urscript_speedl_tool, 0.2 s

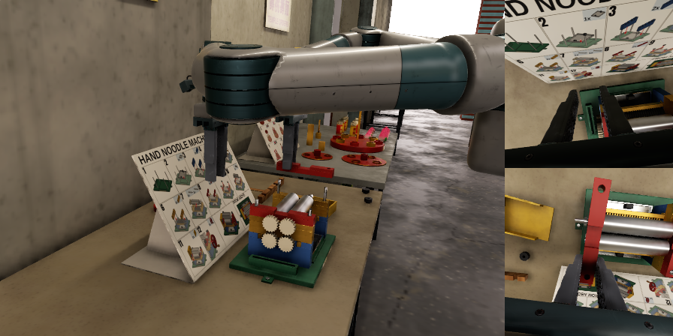R 112 279 1059, 1 100 0, -40 0 -92, 22. L -73 271 908, 0 100 0, 37 0 93, 36. Base. Camera 483, 1 27 96, 100 -5 0

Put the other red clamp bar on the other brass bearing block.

speedl(in_tool([-0.008, 0.007, 0.033, 0.00, 0.01, -0.04]), a=5) # right
rq_move(255) # right
speedl(in_tool([0.000, 0.002, 0.000, 0.00, 0.00, 0.00]), a=5) # left
rq_move(184) # left
set_base([0.000, 0.000, 0.00])
